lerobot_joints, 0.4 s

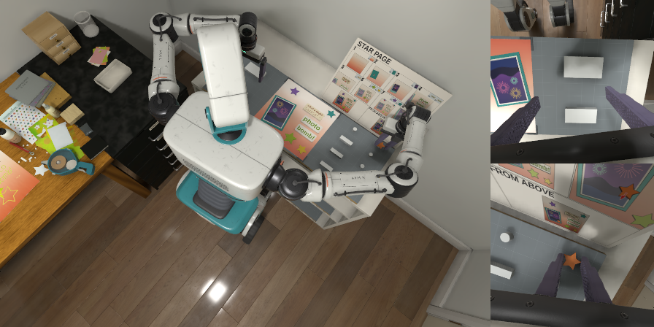R joints 100 59 -116 67 -78 77 -2, 514 -493 43, -1 0 -100, 11 -99 0, 33. L joints 96 40 -86 104 96 -97 67, 444 168 151, 0 0 -100, -4 100 0, 128. Torso joints 323. Base. Camera -201 -217 1152, 27 16 -95, 53 -85 1
{"right_j1.pos": 99.9, "right_j2.pos": 59.2, "right_j3.pos": -115.7, "right_j4.pos": 66.6, "right_j5.pos": -78.2, "right_j6.pos": 76.8, "right_j7.pos": -1.6, "right_grip.pos": 26, "left_j1.pos": 95.8, "left_j2.pos": 40.5, "left_j3.pos": -86.0, "left_j4.pos": 104.3, "left_j5.pos": 96.3, "left_j6.pos": -96.6, "left_j7.pos": 66.9, "left_grip.pos": 100, "t1.pos": 322.8, "forward.pos": 0.0, "left.pos": 0.0, "turn_left.pos": 0.0}

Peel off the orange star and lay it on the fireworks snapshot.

{"right_j1.pos": 103.0, "right_j2.pos": 60.6, "right_j3.pos": -115.4, "right_j4.pos": 71.8, "right_j5.pos": -79.6, "right_j6.pos": 78.9, "right_j7.pos": 4.3, "right_grip.pos": 22, "left_j1.pos": 95.8, "left_j2.pos": 40.5, "left_j3.pos": -86.0, "left_j4.pos": 104.4, "left_j5.pos": 96.3, "left_j6.pos": -96.6, "left_j7.pos": 66.9, "left_grip.pos": 100, "t1.pos": 322.9, "forward.pos": 0.0, "left.pos": 0.0, "turn_left.pos": 0.0}
